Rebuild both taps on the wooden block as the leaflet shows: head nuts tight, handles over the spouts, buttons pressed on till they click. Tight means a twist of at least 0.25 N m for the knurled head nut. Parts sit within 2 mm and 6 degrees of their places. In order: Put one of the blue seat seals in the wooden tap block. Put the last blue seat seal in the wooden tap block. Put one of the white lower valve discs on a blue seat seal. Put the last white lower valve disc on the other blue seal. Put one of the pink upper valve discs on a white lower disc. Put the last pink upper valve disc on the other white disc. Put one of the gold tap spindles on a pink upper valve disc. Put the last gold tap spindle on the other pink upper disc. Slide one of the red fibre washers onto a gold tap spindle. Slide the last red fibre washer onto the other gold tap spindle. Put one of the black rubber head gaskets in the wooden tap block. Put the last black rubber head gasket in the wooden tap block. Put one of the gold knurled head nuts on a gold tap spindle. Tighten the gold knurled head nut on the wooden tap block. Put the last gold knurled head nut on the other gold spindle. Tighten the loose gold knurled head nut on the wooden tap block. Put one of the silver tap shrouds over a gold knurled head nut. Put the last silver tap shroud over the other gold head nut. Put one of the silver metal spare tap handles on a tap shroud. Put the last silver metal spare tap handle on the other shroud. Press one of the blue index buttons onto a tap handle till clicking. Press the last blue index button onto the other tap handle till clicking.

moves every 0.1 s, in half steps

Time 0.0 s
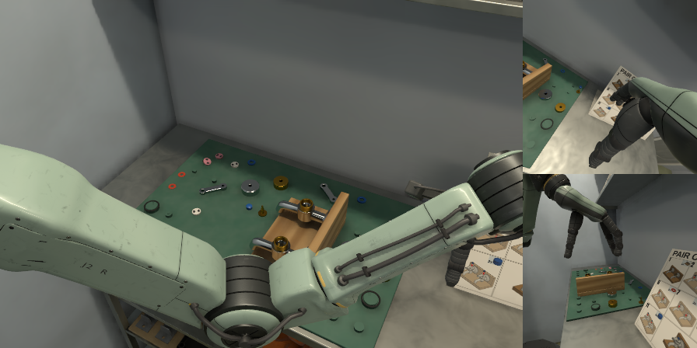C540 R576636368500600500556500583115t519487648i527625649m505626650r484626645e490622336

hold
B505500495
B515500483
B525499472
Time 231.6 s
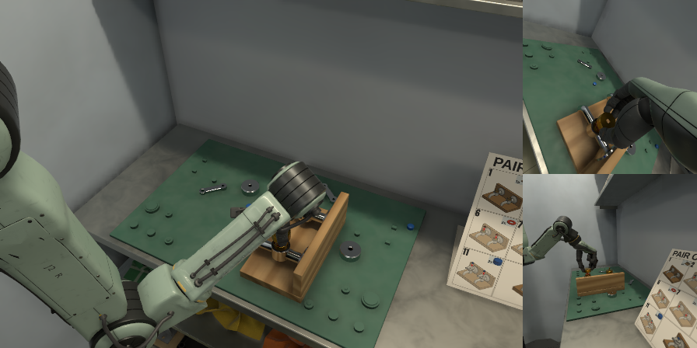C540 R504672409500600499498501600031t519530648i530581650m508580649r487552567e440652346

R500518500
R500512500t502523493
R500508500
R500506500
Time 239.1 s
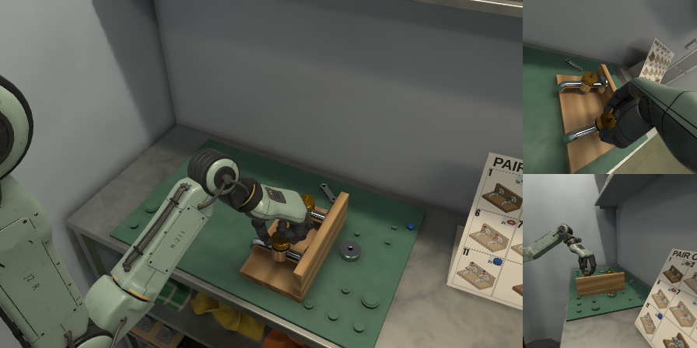C540 R504676408500600500597500526033t519530648i531582650m508582650r487552567e423653337

R500500503498574499500t502509498
R499500502500574500500t502507499i499496499m500497499
R499500502500560500500t501503500i500499500m500499500
R500498503499544502500t500499500i501500500m500500501
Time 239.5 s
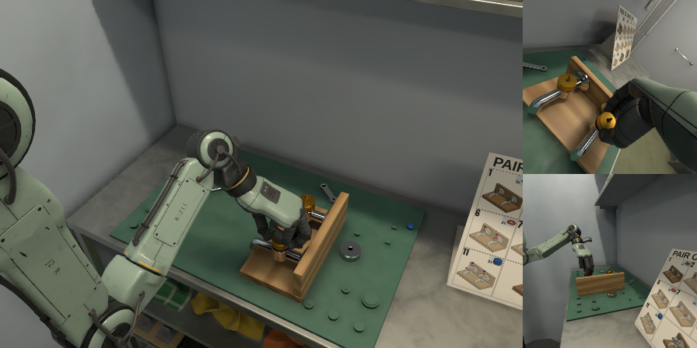C540 R504676409501600500596499471034t519529649i531582650m508582650r487552567e429653345

R500500500499524502500i500501500m500501500
R500500500
Rt500499500i499501500m500501499
Rt500498500i500503500m500502500
Rt500497500m500502500
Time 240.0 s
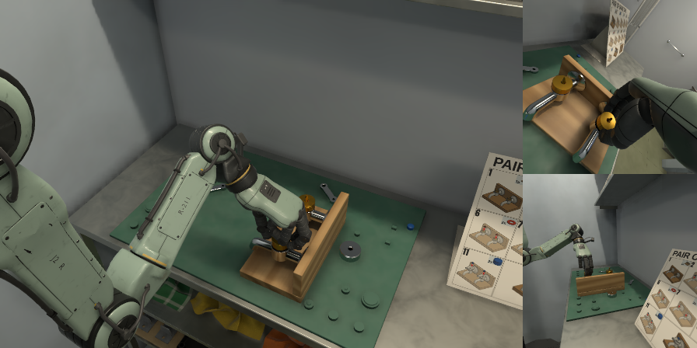C540 R504676409500600500594500465038t519527649i531584650m508584650r487552567e431652348

R500500500500488500500t501499500r500500501
R500500500500470500500m500501500r500498505
R498500499500450500500r500499506
R498500499500434500500r500499506
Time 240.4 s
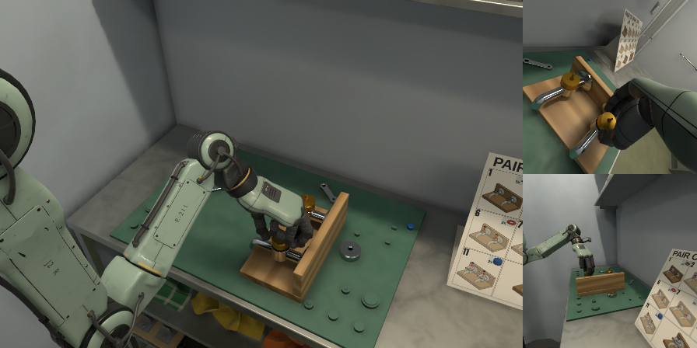C540 R504676409500600499599500487041t520526649i531586650m508586650r487550572e428653344

R500500500501428498500r500499506
R501500498501430498500r500498505
R501500498501434498500r500498504
R500500500503438500500
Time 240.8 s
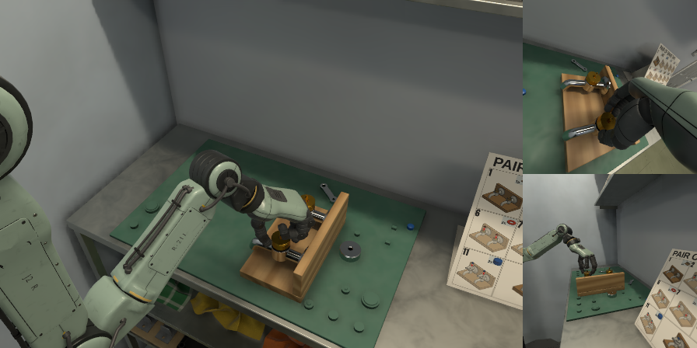C540 R504676409501600499592500539041t520526649i531586650m508586650r487549578e423653336

R500500500502440501500
R500498500500440500500
R500500500503438500500
R501500498502436501500
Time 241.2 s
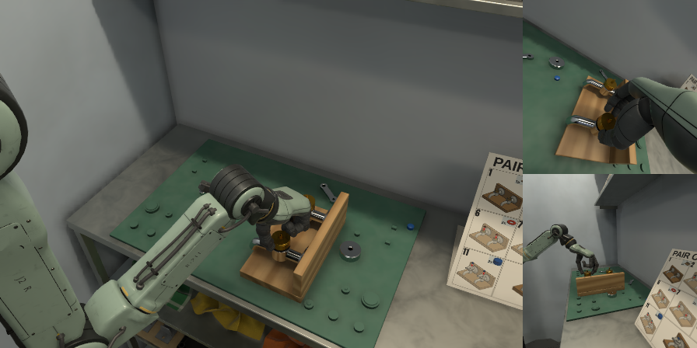C540 R504676409501600500563499577041t520526649i531586650m508586650r487548579e423653338

R501500498500432500500
R500500500500428500500
R500502500499424502500
R501500498499418502500
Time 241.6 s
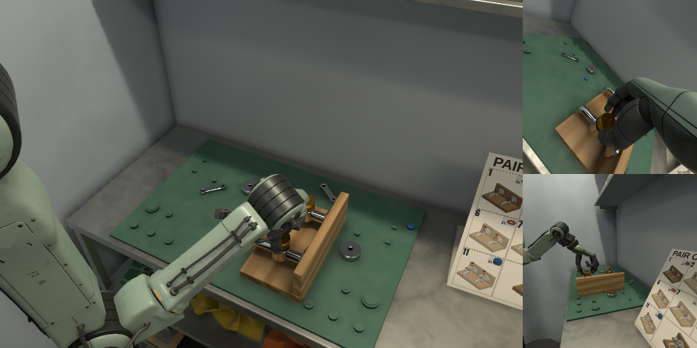C540 R504676409501600500521499598041t520526649i531586650m508586650r487548579e433652343

R501500498500418503500t500502500i500497500m500498500
R502500501500436503500t500505500i500495500m500495500
R500500500499458502500i500495500
R498500499499480502500t500503500i500499500m500500499
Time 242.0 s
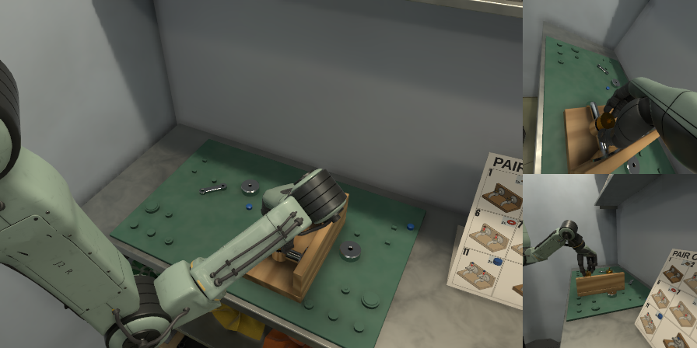C540 R504676409501600501468499595036t520528649i531582650m508583650r487548579e446650349

R500500500499498502500t500509498i499497499m500498499r500501498
R500500500499516502500t500516496i499494498m500494498r500500496
R499500502499536502500t500516496m500493498
R499500502499562502500t501517496i499492498m500492498r500500497
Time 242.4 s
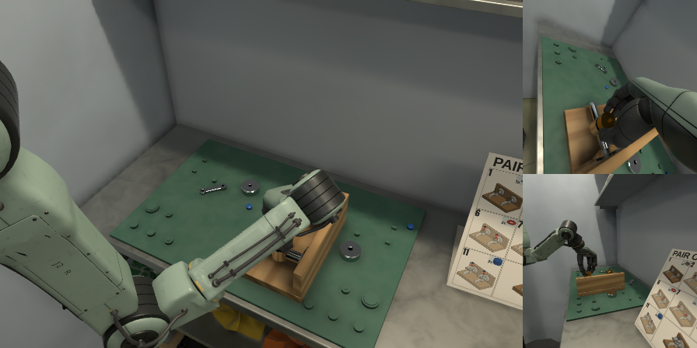C540 R504676408500600501476499597032t520530648i531581650m508582649r487548576e443651347

R499500502498580499500r500500497
R499500502500584497500r500500497
R499500502501580498500t502516497i499493499r500501497
R500500500501572498500t502515497i499494499m500493498r500501497
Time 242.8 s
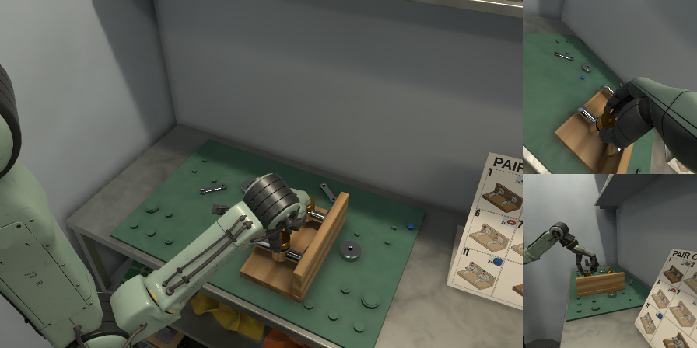C540 R504676409500600500536500593032t519530648i531580650m508582649r487549572e428653341

R500500500500568500500t503514497i499495499m500494498r500501497
R500500500500566500500t502512497r500501497
R500500500500564497500t502510498i499496499m500495499
R500500500498562499500r500502498
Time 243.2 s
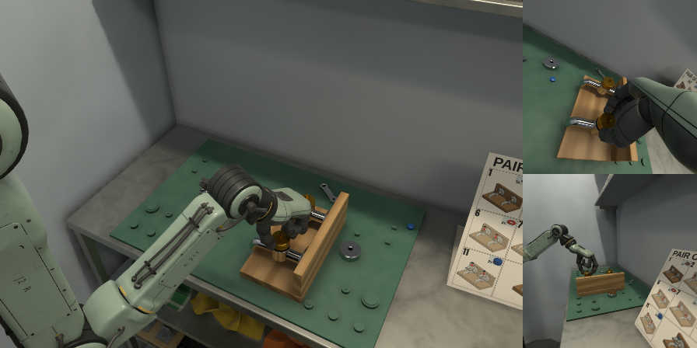C540 R504676409500600500577500564033t520530649i531581650m508582650r487550568e422653336

R500500500498560499500
R500500500500562500500
R500500500500566500500t501510498
R500500500500570500500
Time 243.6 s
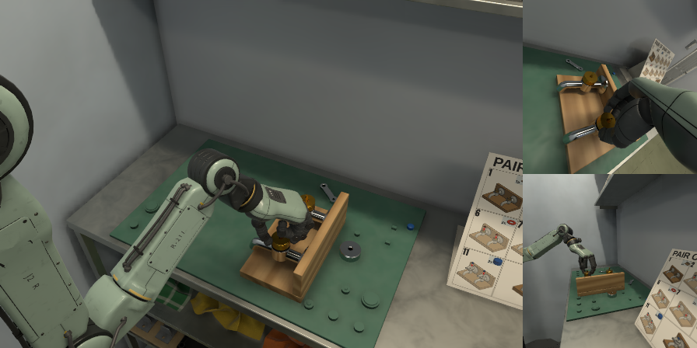C540 R504676409500600500596500527033t520530649i531581650m508582650r487552567e424653338

R500500500500572500500
R500500500499568502500t501506499i500497499m500497499
R499500502499552502500t500501500i500499500m500499500
R499500502497534500500t500499500i500501500m500501500
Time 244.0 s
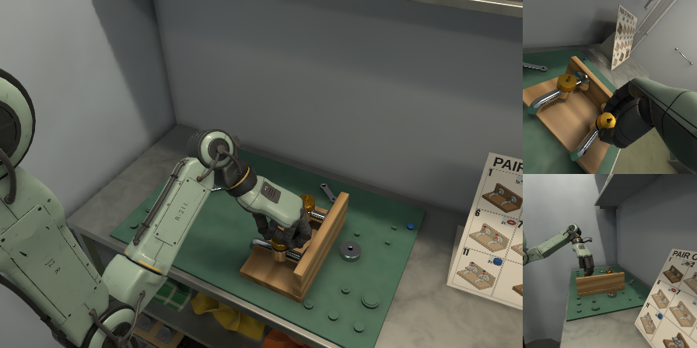C540 R504676409501600500596499471034t520529649i531581650m508583650r487552567e430652346

hold
Rt500499500i500501500m500501500
R500500500500500500500t500499500i500501500m500501500
Rt500497500i499503500m500502500
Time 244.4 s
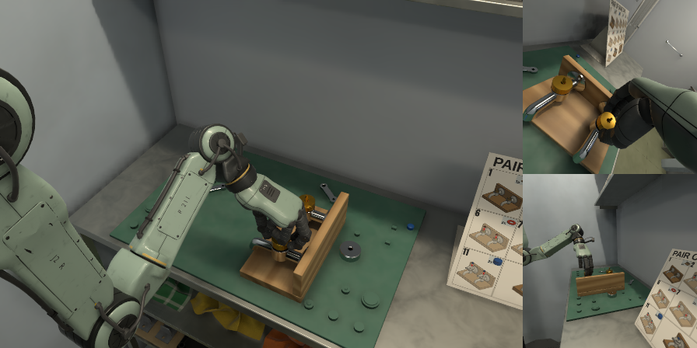C540 R504676409501600499593499464037t520528649i531584650m508585650r487552567e431652349

Rt500498500m500502500
R500500500500494500500r500500501
R500500500502480501500i500501500r500498506
R501500498502462501500r500497508
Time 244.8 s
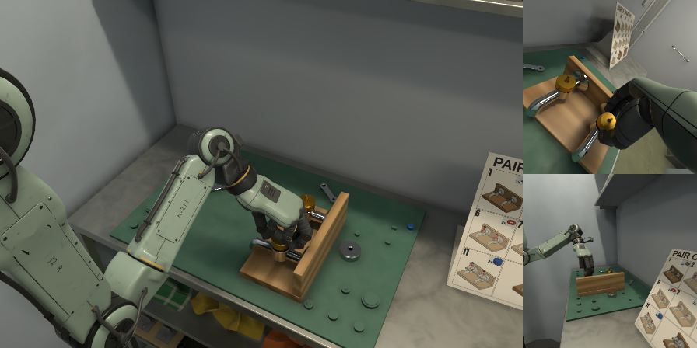C540 R504676409500600500597500475041t520526649i530586650m508586650r487550571e430652347

R500500497500444500500r500497508
R498500499500430500500r500499506
R500500500501428498500r500500504
R500498500501432498500
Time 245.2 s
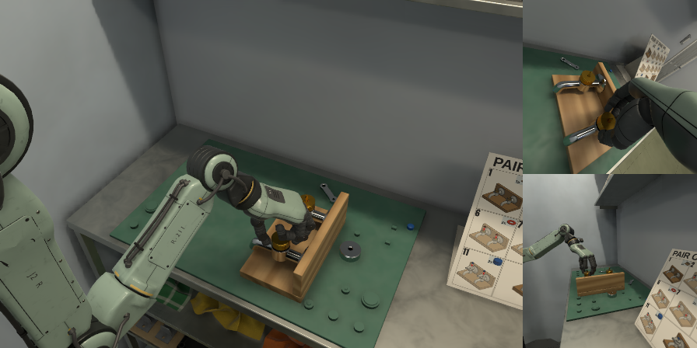C540 R504676409500600499597500526041t520526649i530586650m508586650r487548579e424653338

R500500500503436500500r500500501
R500500500503438500500
R500500500501438498500
R500500500500438500500
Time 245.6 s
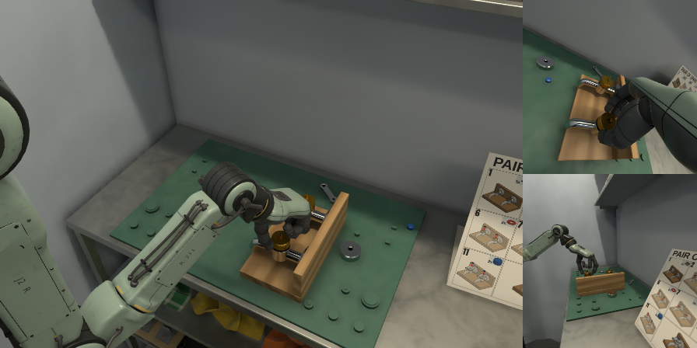C540 R504676409501600500573500568041t520526649i530586650m508586650r487548579e421653336

R501500498502438501500
R501498498502438501500
R500500500500434500500
R502500501500428500500
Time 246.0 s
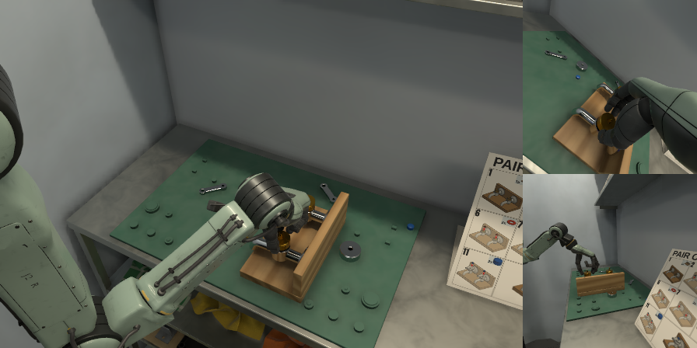C540 R504676409501600500537499593041t520526649i530586650m508586650r487548579e427653340

R500500500499422502500
R501500498499416502500
R503500500500422503500t500503500i500496500m500496500
R502500501500442503500t500505500i500495500m500494500
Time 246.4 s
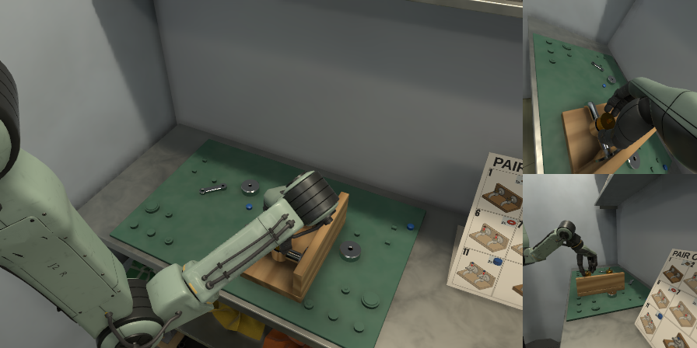C540 R504676409501600502472499596038t520527649i530584650m508584650r487548579e442651347

R500500500499466502500t500505500i500495500
R497500500499486502500t500505499i500499499m500499499
R497500500499504502500t500511498i500496499m499497498r500500497
R500500500499522502500t501515496i500495498m499495497r500500496
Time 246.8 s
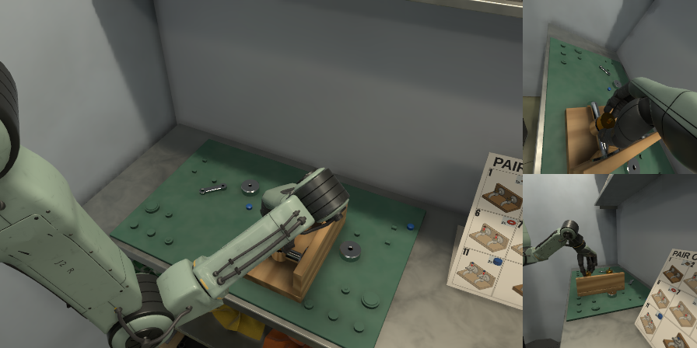C540 R504676409500600501467499594034t519529649i531582650m508582649r487548578e446650349

R500500500499544502500t501516496i499494499m500494498
R499500502500568500500r500500497
R499500502498582499500r500500497
R499500502498582499500t502515496i499494498r500500497
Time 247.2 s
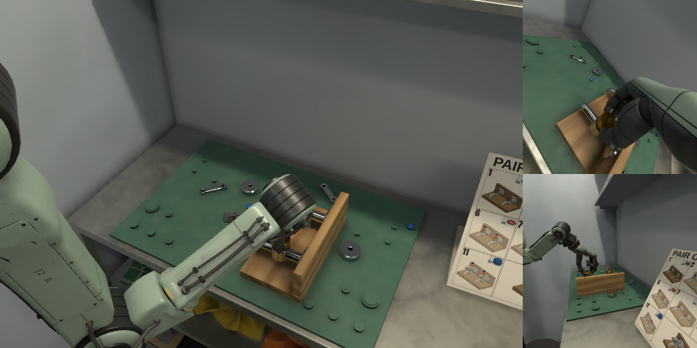C540 R504676409500600500518500598033t519530648i530582650m508582649r487548573e435652344

R499500502501578498500r500501497
R499500502501574498500t503515497r500501497
R499500502500568497500
R499500502500564497500t503517496i499493499m499493498r500501497
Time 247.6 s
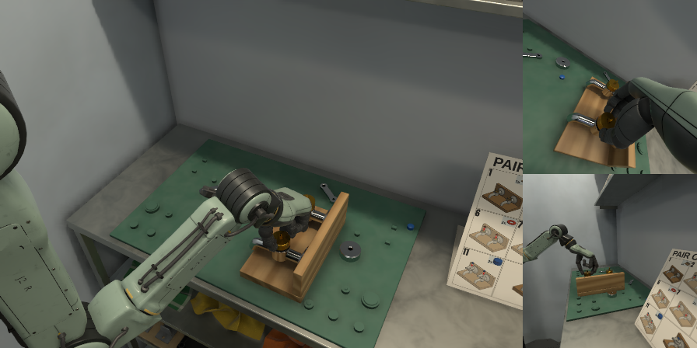C540 R504676409500600500562500579033t519530648i530581649m508582649r487549570e423653338

R499500502500564500500t503518496i499492499m499492498
R499500502500562500500r500501498
R500500500498562499500t503517496r499502499
R500500500498564499500t503516497m500493498
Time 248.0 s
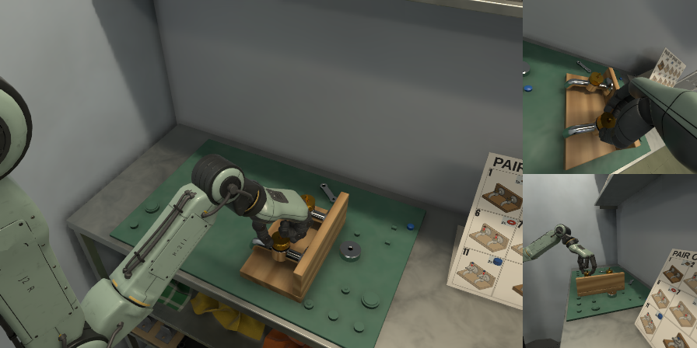C540 R504676409500600500594500535032t520530648i530582650m507581650r486552567e422653336

R499500502500568500500t502514497i499493498r500501500
R499500502500572500500t502513497m500494498
R500500500499574502500t501512497i500494498m500495498
R500500500499564502500t501506499i500497499m500497499
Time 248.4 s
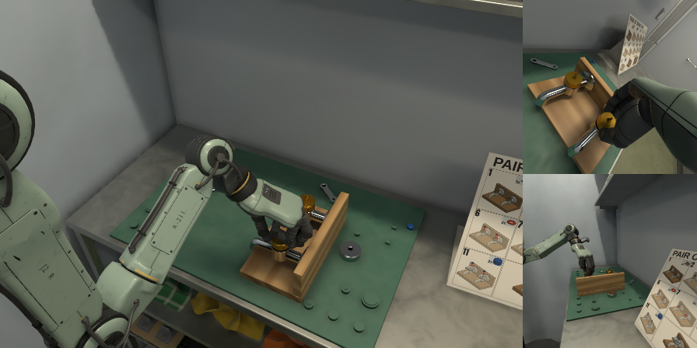C540 R504676409500600501598500482033t520530648i531582650m508582649r486552567e428653342

R500500503497548500500t499500500i500500501m500500501
R500498500497528500500t500499500i499501500m500501500
hold
R500500500500502500500t501500500i500501500m500501500
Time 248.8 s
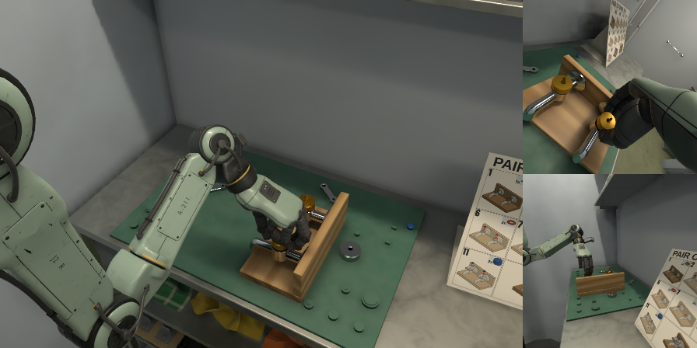C540 R504676409501600500594499465036t519528649i530583650m508583650r486552567e431652348

Rt501499500i500502500m500501500
Rt501498500i500503500m500502500
R500500500499492502500i500502500
R500502500499476502500t500499500m500502500r500498503
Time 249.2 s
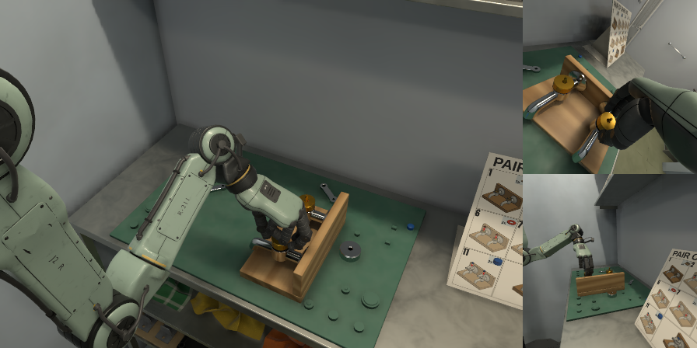C540 R504676409500600499595499470040t520526649i530586650m508585650r486552568e431652348

R500502500500456500500r500497507
R498500499501438498500r500497508
R500498497501430498500r500499507
R500498497502430501500r500500505
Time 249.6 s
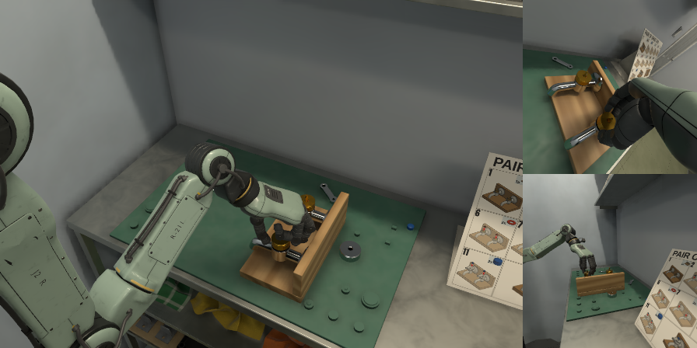C540 R504676409500600499599500517041t520526649i530586650m508586650r487549577e425653339

R500500500502432501500r500500503
R502500501501434498500r500500502
R500500500501438498500
R500498500503440500500
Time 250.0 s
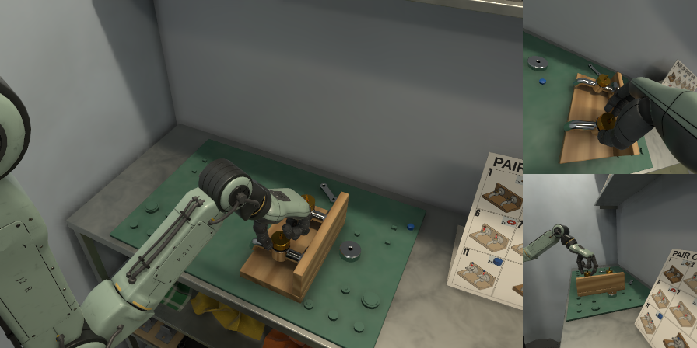C540 R504676409501600499579500562041t520526649i530586650m508586650r486549579e422653336

R500500500503440500500
R501500498500438500500
R501500498500436500500
R500500500502432501500
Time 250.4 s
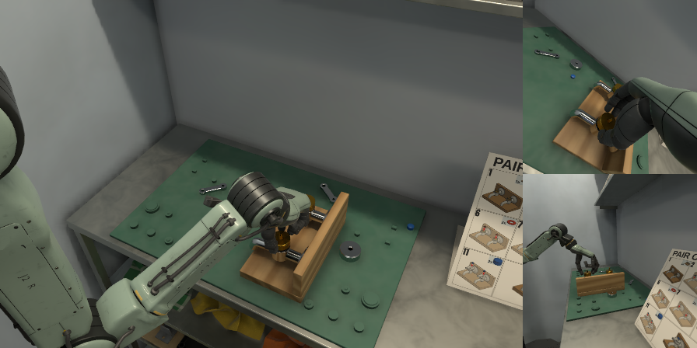C540 R504676409501600500540499592041t520526649i530586650m508586650r486549580e425653339

R500500500500428503500
R503500500499420502500
R503500500499414502500m500499500
R500500500499426502500t500504500i501496500m500496500
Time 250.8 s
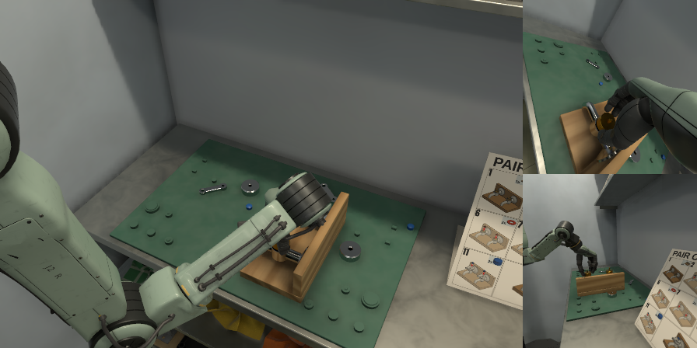C540 R504676409501600501480499598041t520526649i530586650m508586650r486549580e440652346

R500500500499450502500t500505500i501495500m500495500
R500500500499474502500t499500500i500495500m500496500
Rt500504499i499500499m500499499
R497500500499508502500t500512498i499497499m500496498r500500497
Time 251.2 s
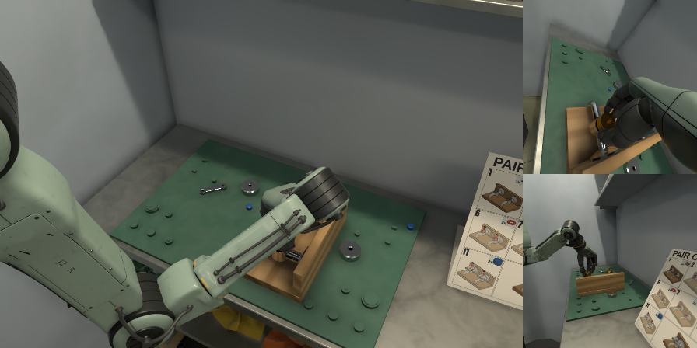C540 R504676409501600501464500593035t520528649i530582649m508582650r486549579e447650349

R500500500499526502500t501519495i499493498m500493497
R500500500500552500500t502520495i499492498m500492497r500500496
R499500502500576500500r500500497
R497498500500584500500i499491499m500492498r500500497
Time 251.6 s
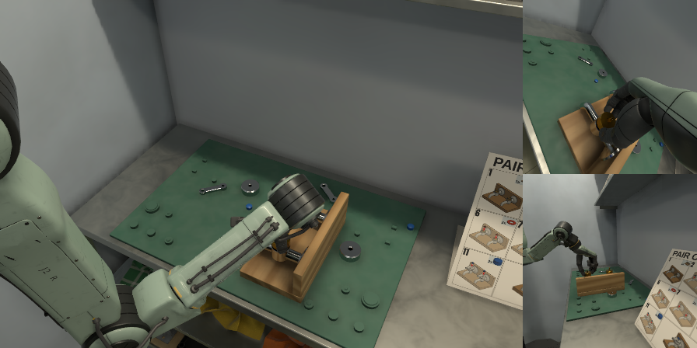C540 R504677408500600500508500600032t519530648i531582649m508581649r487549575e437652345

R499498502501580498500r500500497
R499500502501574498500t503517496i499491498r500501497
R499500502501570498500t503516496i499493498m500493498r500501497
R499500502500566497500t503514497i499494498m500494498r500501497
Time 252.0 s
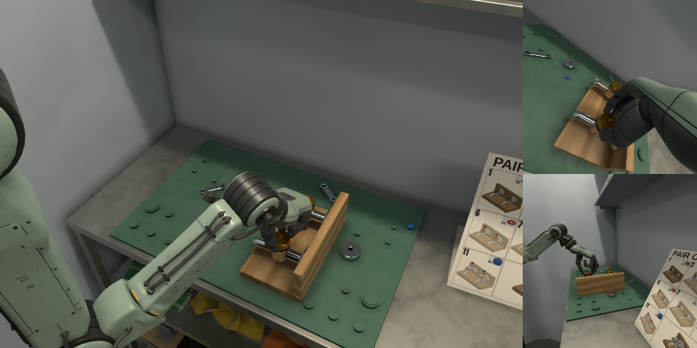C540 R504676409500600501554500584032t519530648i531581650m508581649r486550571e424653339

R499500502498564499500t503513498i499495499m500495499r500501497
R499500502500562500500t503512498
R499500502500562500500r500501498
R499500502498562499500t503511498i499495499m500495498r500501499
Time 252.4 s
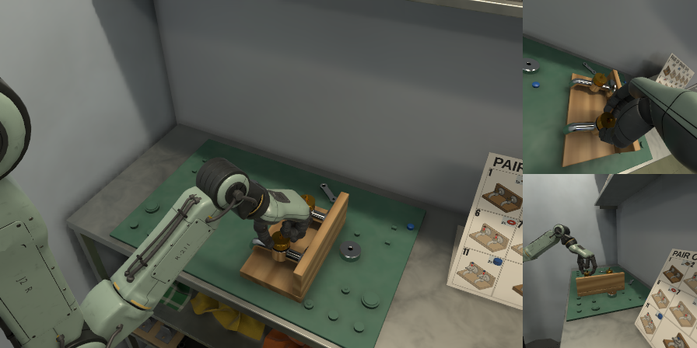C540 R504676409500600500590500544032t520530649i531582650m508581650r486551568e422653336

R499500502498564499500t502510498i499495499m500496498
R499500502500568500500t502508498i499496499
R499500502500572500500m500496499
R500500503498574499500t502507499m500497499
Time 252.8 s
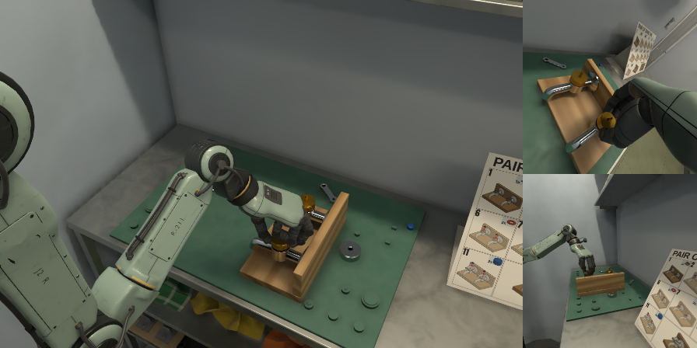C540 R504676409500600501600500500033t520530648i531582650m508582650r486552567e426653340

R500500503497562500500t501503500i500498500m500498500
R499498502499546502500t499500500i501500500m500501500
R500500500500526500500t500499500i500501500
R500500500
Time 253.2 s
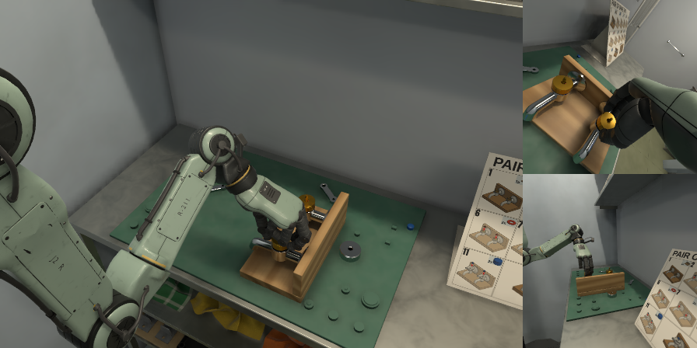C540 R504676409501600500594499465036t519528649i531583650m508583650r486552567e431652348

Rt501499500i499501500m500501500
Rt501498500i500503500m500502500
Ri500503500m500503500
R500500500499488502500m500502500r500499501
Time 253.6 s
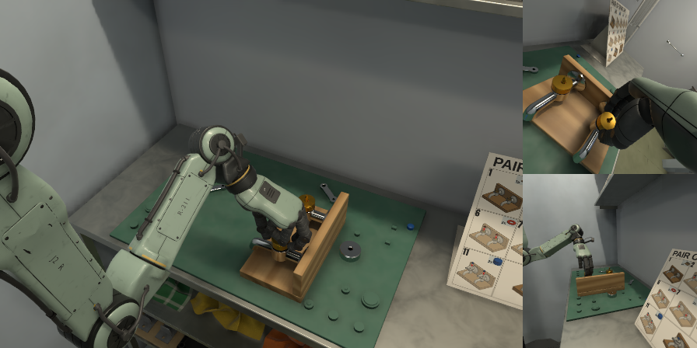C540 R504676409501600500594499465040t519527649i531586650m508585650r486552567e431652348

R500500500499472502500r500498506
R500500500500452500500
R500500500501436498500i500499500r500499507
R498500499501430498500r500499506
